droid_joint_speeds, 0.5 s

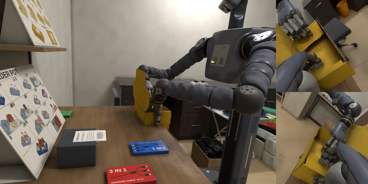R joints 30 42 -38 103 89 -72 -55, 450 -129 842, 0 17 -99, 2 98 17, 37, tips 15 20 124, 21 72 126, 4 73 125, -12 73 122, -27 75 110. L joints 49 34 -67 96 79 -59 -40, 470 44 797, 1 -1 -100, -3 100 -1, 70, tips 15 -4 124, 21 -89 125, 4 -89 125, -13 -89 121, -28 -91 108. Torso joints 680. Base. Camera 758 859 1133, -23 -95 -22, -97 22 5

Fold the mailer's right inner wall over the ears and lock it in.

[0.16, -0.10, -0.26, 0.01, -0.43, -0.15, 0.29, 0.64, 0.000, 0.002, 0.000, 0.000, 0.000, 0.000, 0.000, 0.000, 0.000, 0.000, 0.000, 0.000, 0.000, 0.000, 0.000, 0.00, 0.00, 0.00, 0.00, 0.00, 0.00, 0.00, 0.23, 0.000, 0.000, 0.000, 0.000, 0.000, 0.000, 0.000, 0.000, 0.000, 0.000, 0.000, 0.000, 0.000, 0.000, 0.000, 0.000, 0.000, 0.000, 0.000]
